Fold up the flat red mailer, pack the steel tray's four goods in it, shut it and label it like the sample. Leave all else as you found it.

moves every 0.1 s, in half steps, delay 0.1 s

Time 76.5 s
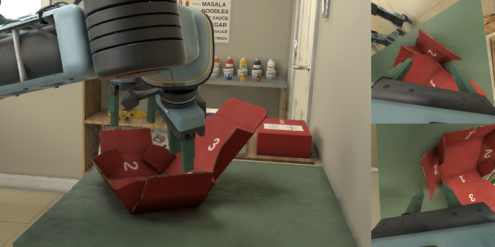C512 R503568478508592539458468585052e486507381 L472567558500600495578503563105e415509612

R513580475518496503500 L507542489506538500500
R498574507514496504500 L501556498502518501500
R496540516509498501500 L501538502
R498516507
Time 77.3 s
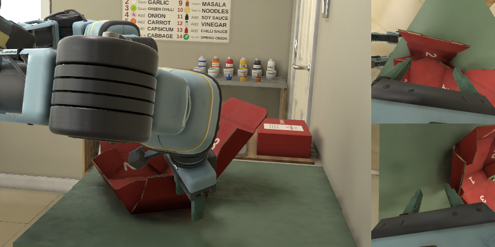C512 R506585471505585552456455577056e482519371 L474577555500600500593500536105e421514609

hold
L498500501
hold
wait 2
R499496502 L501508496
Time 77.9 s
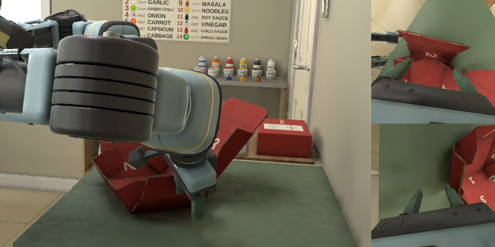C512 R506585472505585552456455578056e482519371 L474577555500600500593500537105e420514609

R497492505500498500500 L500516494499498498500
R497490505 L500520494e505502496
R497490505 L500518494500498500484
R496488507 L499518490
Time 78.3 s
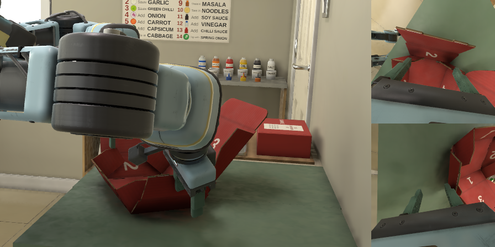C512 R506583472505585552455455577056e482519372 L474579554501600500593499538104e421515609

R496486514501498502500 L500520487499500502466
R492480523 L502522485
R491478532 L501526483497500505460
R486480538 L500530485498502507460
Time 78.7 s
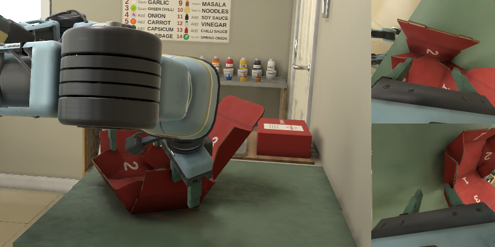C512 R504579476504585553454455577056e483517373 L474580551503600501592497538093e422514608

R488484541502500499500 L500532487498502507460
R486488542 L499532490497500505468
R486490542502500501500e517484537 L498532494497500503468
R484492545 L497528497
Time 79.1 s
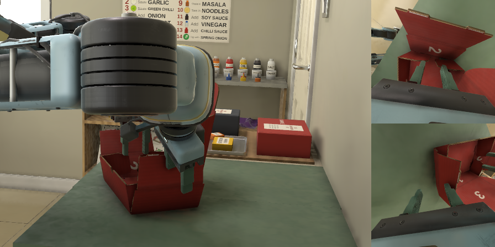C512 R500576484504584553454454576056e487515380 L474583549501600501592499538032e425516607

R484496545502500501500 L498524499
R484498543 L498520499
R484502538502498501500 Le503502497
R488504529502498501500
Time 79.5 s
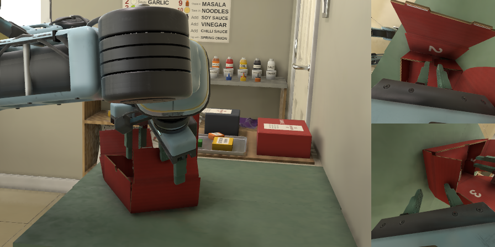C512 R497575493504584555455453576055e490512387 L474585548502600500593498538020e425518607

R496504516
hold
L496516499
hold
L494520502
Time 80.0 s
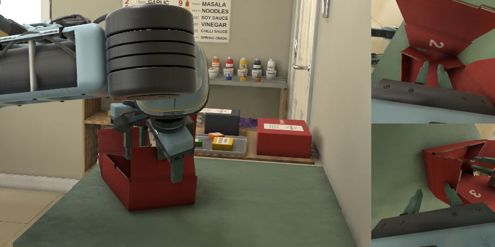C512 R496575495503583555454452575055e492512390 L474585549502600501592498538023e425517606

R498502507 L495524504
R494504521 L495524504
R488506535
R484514543
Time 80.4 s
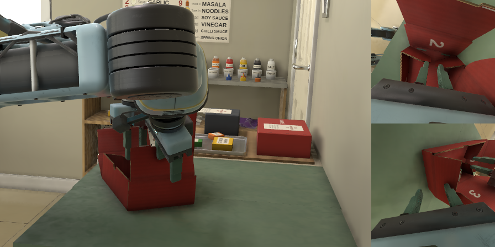C512 R495575497503583555455452575054e492512391 L474585549502600501592498538023e425517607

R484526543500498500497
R487540533498500499497
R494548521494502495491
R503548510488504483500
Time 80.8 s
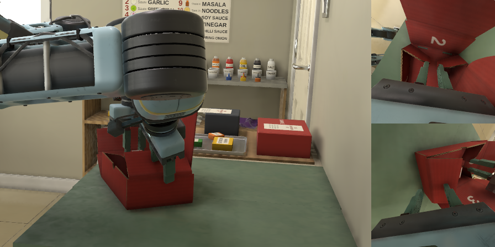C512 R492579504504583556454452575053e495513399 L474586549501600500592499538023e425517607

R512548505482508470500
R521544502477514459500
R527538498477520451495
R534532494478524442500e510506593 Le499510502
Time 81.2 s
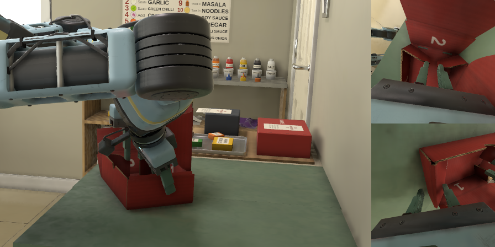C512 R494587506527585545451472583043e498514409 L474586549501600500592499538023e425517607

R535524491482526441500e505510599
R523512493488518462500
hold
R508506493497502497500
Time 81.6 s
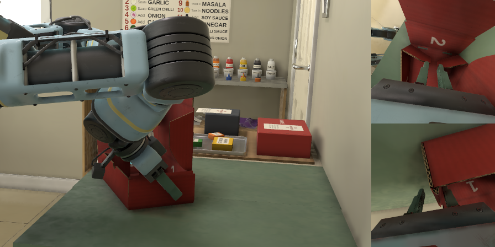C512 R498591505559574532458495591043e499516426 L474586549501600500592499538022e425518607

hold
hold
R510506497496502499487
R509508501496504499475
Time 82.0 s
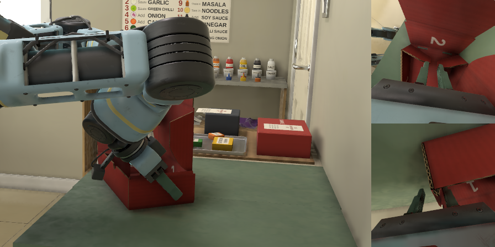C512 R498591505559574532458495591043e499516427 L474586549501600500592499538022e425518607

R509508503493506498500
R511510501493506498481
R513510500493504498500
R511510501494504500500
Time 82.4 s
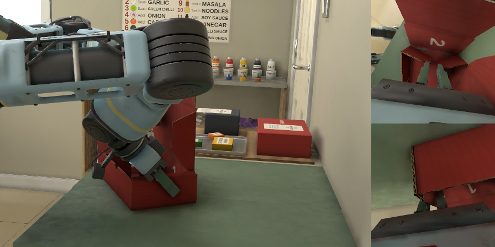C512 R499591507561574529460497591014e499517430 L474586548501600500592499538021e425518607

hold
R509510501
R510516499498502499492
R510522497
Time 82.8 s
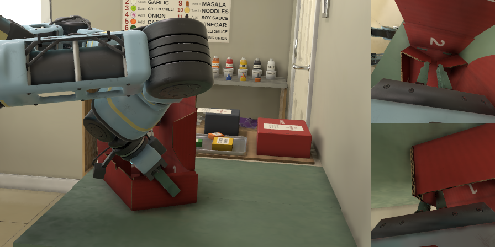C512 R499591507561574527460499592012e498516431 L474586548501600500592499538021e425518607

R508530498498502501497
R509536495
R509542495496504501497
R508538493
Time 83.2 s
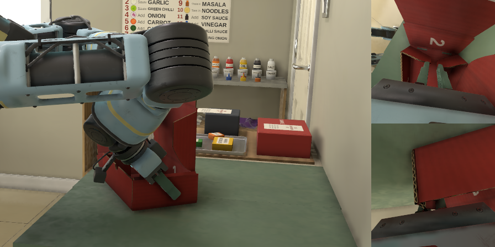C512 R499593507562573528460498592011e499518431 L474586549502600500592499538021e425518607

R508542493
R508548491e502518506
Re500520508
hold
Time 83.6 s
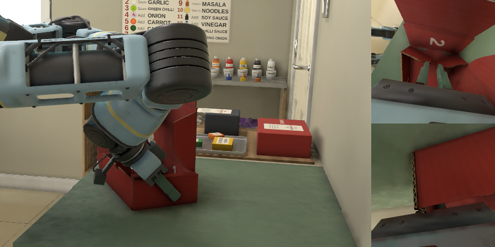C512 R499594507562574527461499592009e499519432 L474586549502600500592498538021e425518607

hold
R510542493
hold
R509534495
